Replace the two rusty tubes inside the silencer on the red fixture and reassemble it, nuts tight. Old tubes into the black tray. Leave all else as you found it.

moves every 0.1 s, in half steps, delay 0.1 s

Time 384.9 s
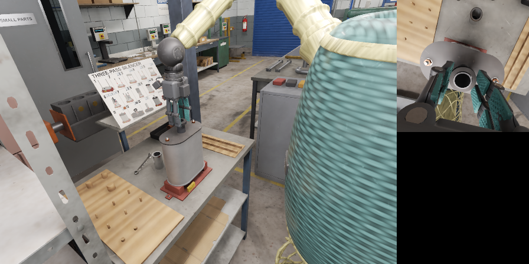C529 R475582424500600500557500582044e562463480

R501510498e493506502
R501510498e493504500
R498510499e493504500
R498510499e493504500
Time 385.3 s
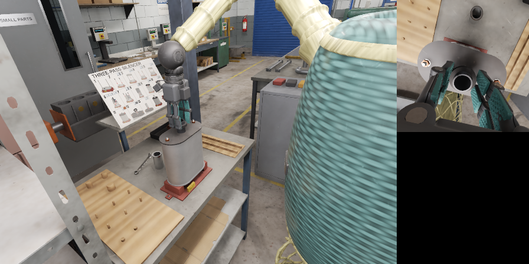C529 R476585424500600500557500582044e560465481

R500508500e494502498
R501508498e494502501
R501510498e493504500
R500510500e493504500
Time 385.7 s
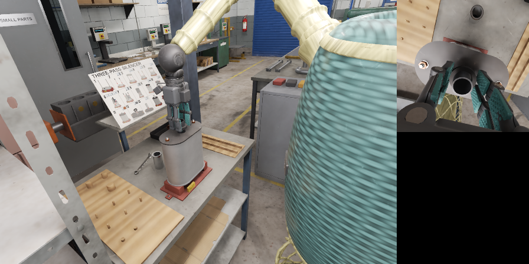C529 R475587424500600500557500582044e559465481

R500510500e493504500
R500508497e493504500
R500510497e493504500
R501510498e493504500
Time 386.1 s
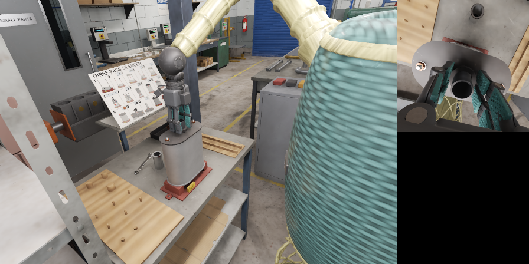C529 R475589424500600500557500582044e557466481

R500510500e493502500
R500510500e494502498
R500500500
hold
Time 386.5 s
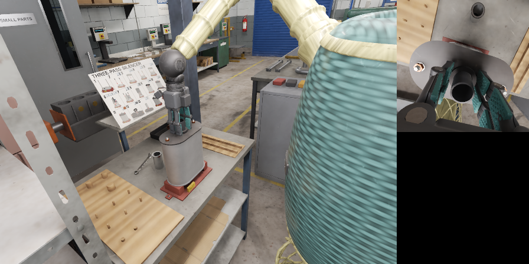C529 R475590424500600500557500582044e557466481

hold
hold
hold
hold
R500500497501500498516
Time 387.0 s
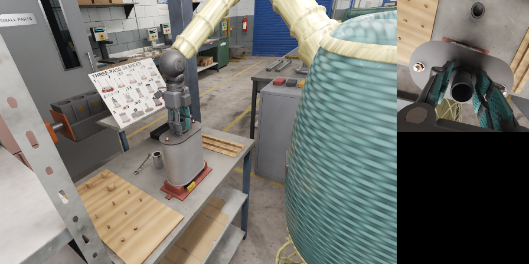C529 R475590424500600500557500582044e557466481

hold
hold
R500498500
R500492500
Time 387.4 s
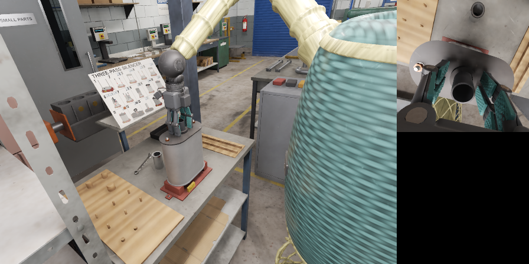C529 R475591424500600501557499582060e556465480

R500470500
R498448499e532490504
R498434499e535488504
R494440505e528488499
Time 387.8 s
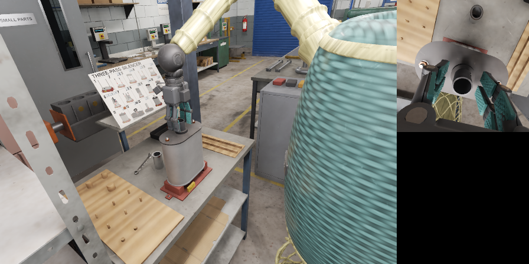C529 R475582424500600500557500582060e562463480

R476468515e507498500
R458498526e482510504
R436528542e458522506
R425550553e442532507
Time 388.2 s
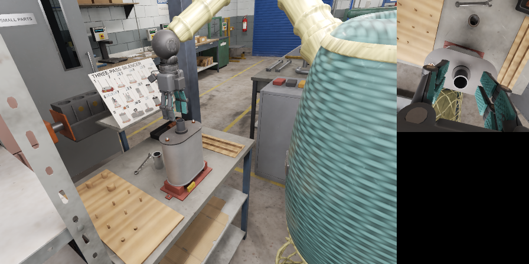C529 R471577427500600500557500582060e562464481

R419568557e431540508
R421578555e425546506
R424588550e426552504
R432596547e429556504
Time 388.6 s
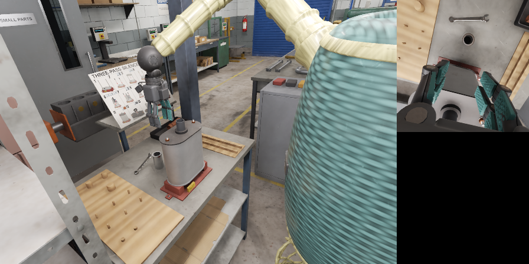C529 R451593441501600500557499582060e543476482

R448602536e433556502
R463602525e442552501
R482584511e457542500
R495560504
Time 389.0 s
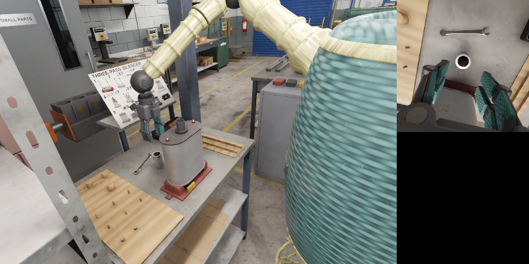C529 R441615449502600500557499582060e530487483

R500530500
hold
hold
R501500498
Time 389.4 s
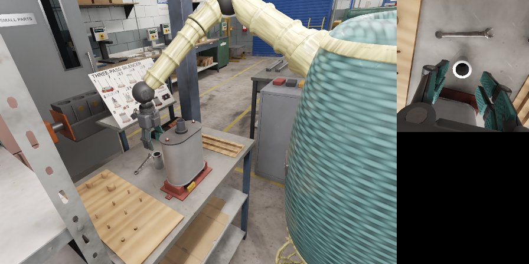C529 R441620449501600501557499582060e528489482

R501504498
R500520497499500502500
R498536499
R498550499e480526503
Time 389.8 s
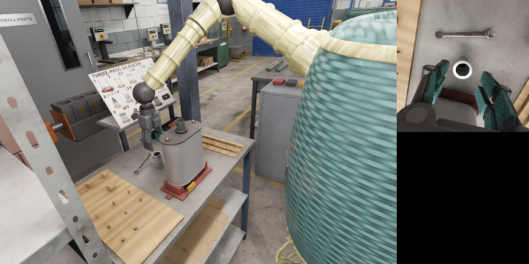C529 R441622449500600500557500582060e527490483

R498558499e476532502
R501562498e473534499
R500558497
R500548497
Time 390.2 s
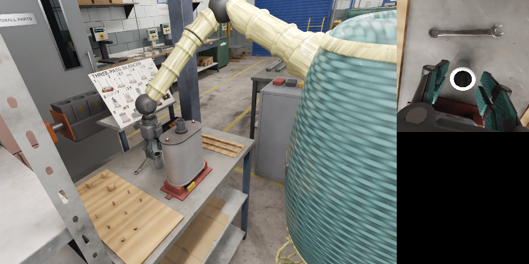C529 R440636449500600500557500582060e520498482

R501536498
R500518500
hold
hold
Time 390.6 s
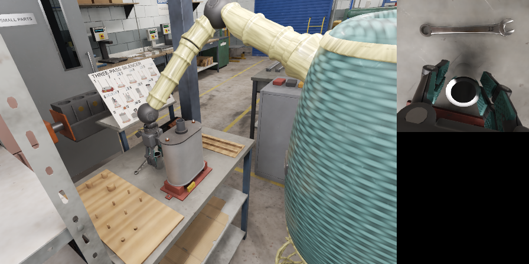C529 R440643449500600500557500582060e518500482

R501498498499500502473
hold
hold
R500500500
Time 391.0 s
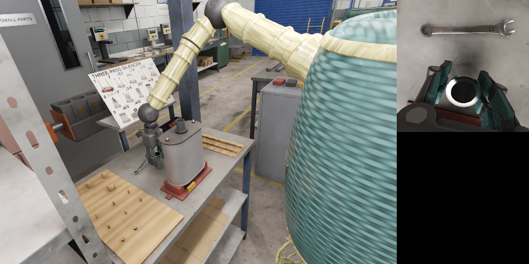C529 R440643449499600499557501582039e518500482

hold
R500484500
R500460500500500500492e518480503
R502430497e532464504
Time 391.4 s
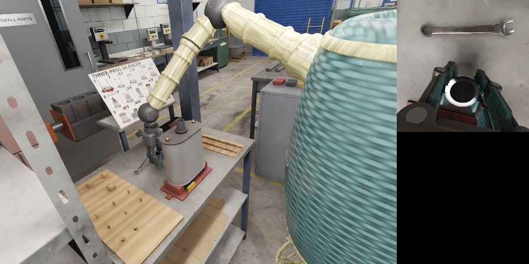C529 R440642449499600499557501582038e519500482

R508406493e544452505
R514392488e550444503
R521386486501500498500e554442501
R527388481e560442500
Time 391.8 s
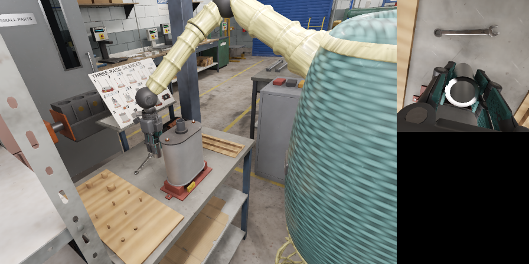C529 R443620447499600500557501582038e532486483

R532388477e561444499
R538390473e562446497
R540392470e564448495
R545396467e565452494
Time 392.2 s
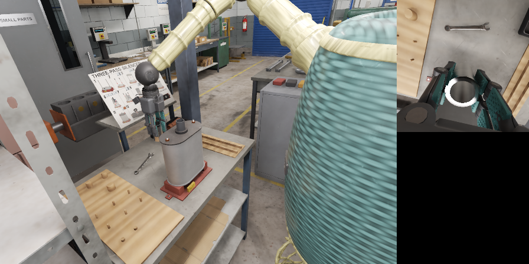C529 R450596442499600500557501582038e546474483

R547396465e568456493
R549400465e566460492
R551408463e562462491
R547426465e553470493
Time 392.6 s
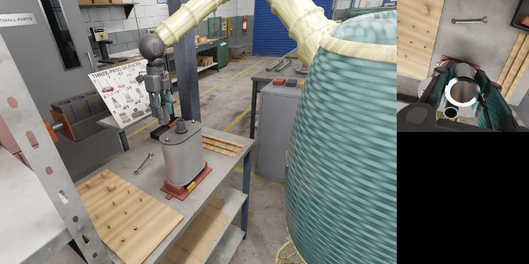C529 R459576436499600500557501582038e558467482

R541446469
R528478479
R516512489
R504522495
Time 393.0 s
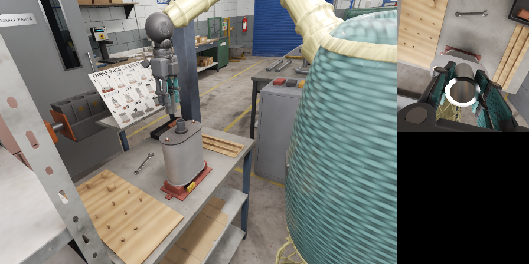C529 R468565430499600500557501582038e567461480

R500512497
hold
hold
hold
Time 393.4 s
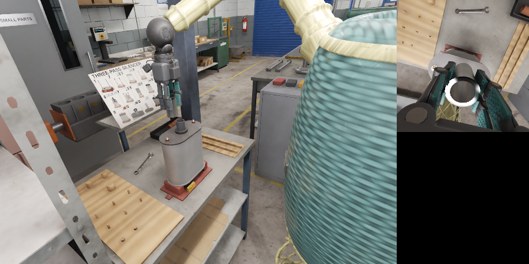C529 R469568429500600500557500582038e566462480

hold
hold
hold
hold
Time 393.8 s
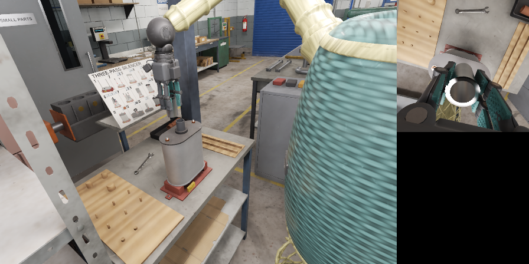C529 R469568429500600500557500582038e566462480

R505500496
R508500493
R509500492
R509502492
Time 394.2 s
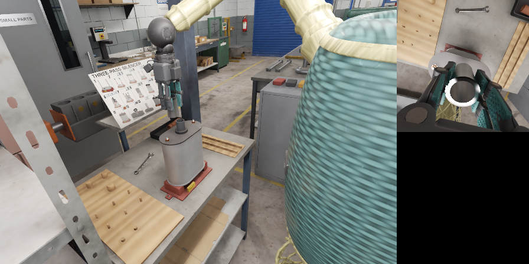C529 R470568428499600500557500582038e567461480

R509502492
R510502493e505506506
R510502493e505506506
R509502494e503502502
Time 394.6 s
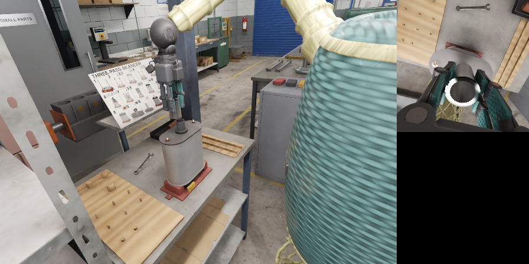C529 R472569427499600500557500582038e567462480

R508500493e503498500
R507500490
R509502492
R510502493
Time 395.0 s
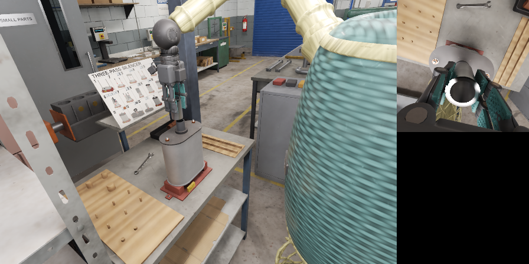C529 R474569425499600500557500582038e568461480

R509500494
R508500493
hold
hold
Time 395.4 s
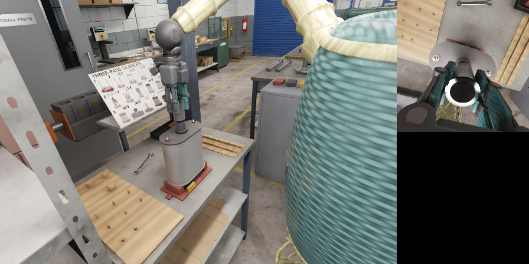C529 R476570424499600500557501582038e569461480

R500504500
R500508500
R501510498
R500510497
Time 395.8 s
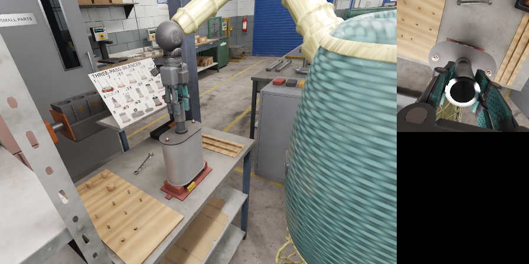C529 R476571424499600500557500582038e568461480

R500510497
R501510498
R500510500
R500510500
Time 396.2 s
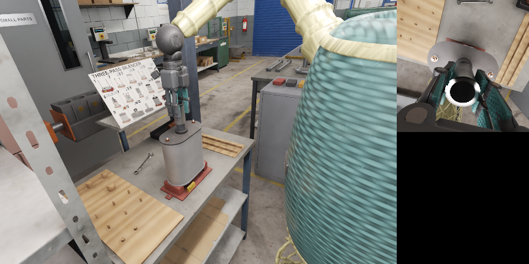C529 R476573424499600500557500582038e567461480

R501508498
R501508498
R498508499e497510508
R498510499e497510508
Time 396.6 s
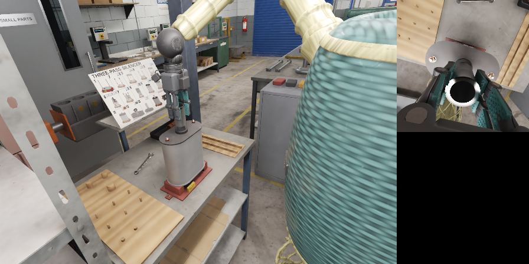C529 R476576424499600500557500582038e565462481

R500510500e498504503
R501510498e496502502
R500508497e496502502
R500508497e494502501
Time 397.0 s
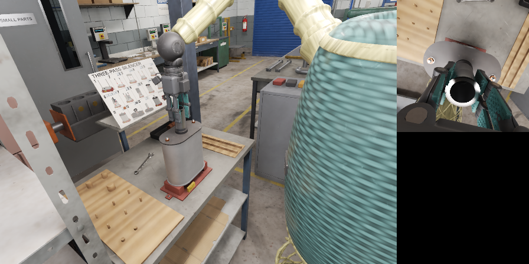C529 R476578424499600500557501582038e564463481

R500510500e496502502
R500510500e496502502
R501510498e496502502
R501508498e497500500
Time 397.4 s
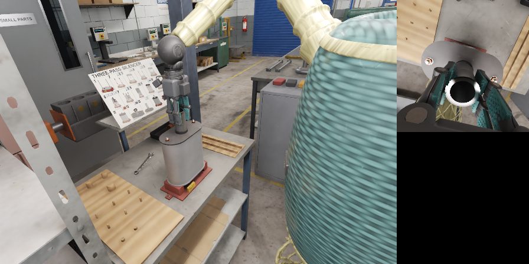C529 R476581424499600500557500582038e563464481

R500498497
hold
hold
R500498500
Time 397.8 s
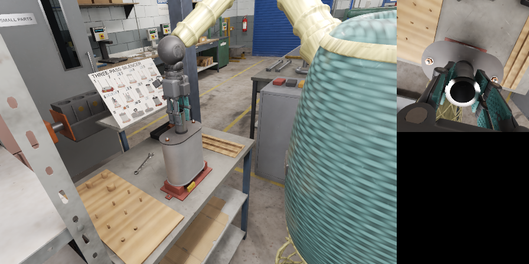C529 R476581424500600500557500582038e563464481

hold
hold
R501500498500500500540
R501500498499500502540
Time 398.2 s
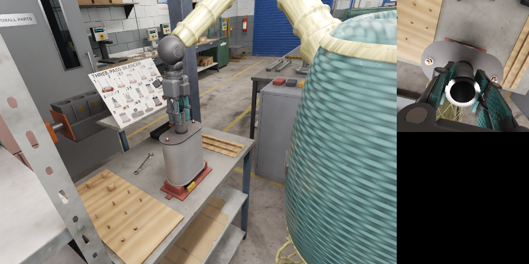C529 R476581424499600500557500582038e563464481

R501500498499500502540
R500498500
hold
hold
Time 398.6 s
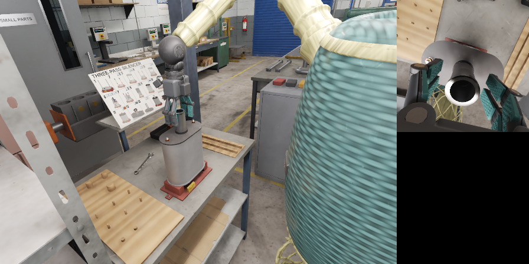C529 R476580424499600499557501582080e564464481

R500490497
R501468498
R501444498e528490499
R504430498e534490498
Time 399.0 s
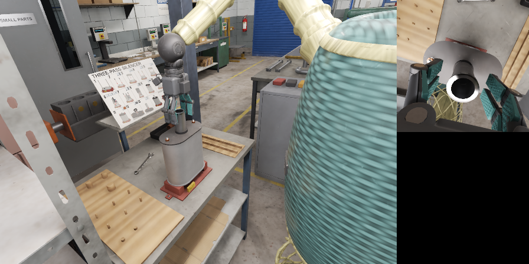C529 R476576424499600499557501582080e567462481

R513428492e539484495
R530434477e543482493
R552440461501500498500e548480489
R574446448e550506510
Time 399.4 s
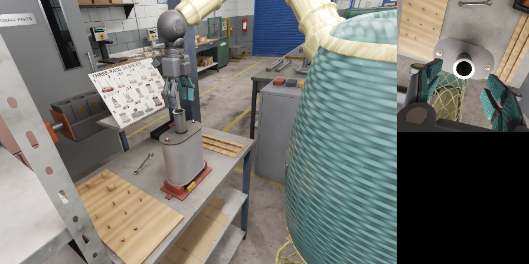C529 R481561421498600499557501582080e578458479

R583452440500498497500e540544543
R582462444500498497500e525562554
R569472455e511558546
R553478463e507536528
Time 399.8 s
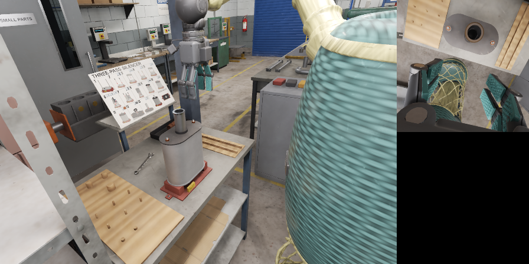C529 R496551410499600500557501582080e584466487

R536486472e504514511
R516494485e502504501
R504500495e498502499
hold
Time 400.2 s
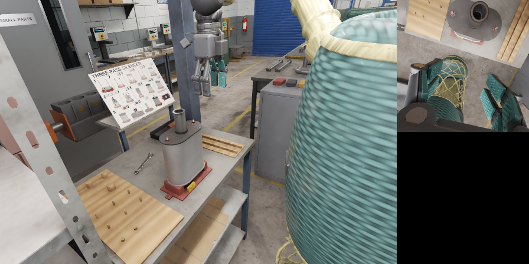C529 R505548404499600500557500582080e586470490

hold
hold
hold
hold
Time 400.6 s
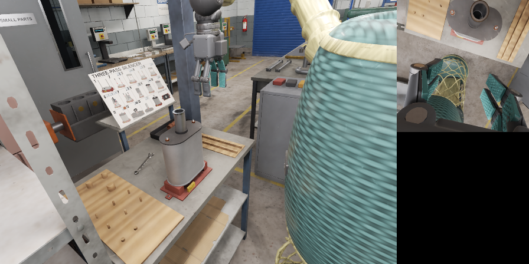C529 R504548404500600500557500582080e586470490

hold
hold
hold
hold
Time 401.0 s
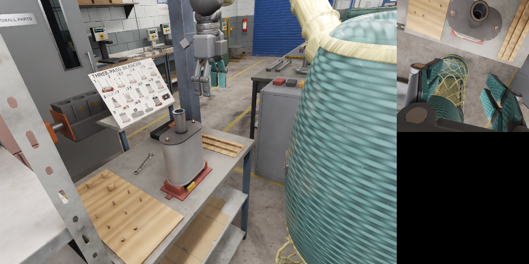C529 R504548404500600500557500582080e586470490

hold
hold
hold
hold
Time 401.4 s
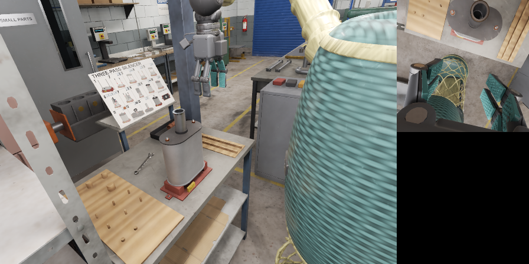C529 R504548404500600500557500582080e586470490

hold
hold
hold
hold
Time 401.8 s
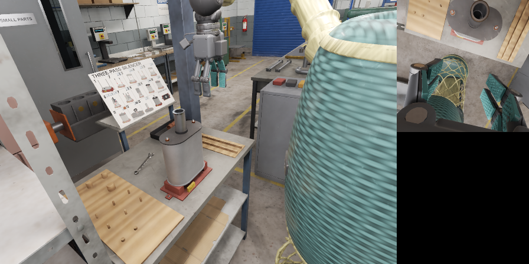C529 R504548404500600500557500582080e586470490

done
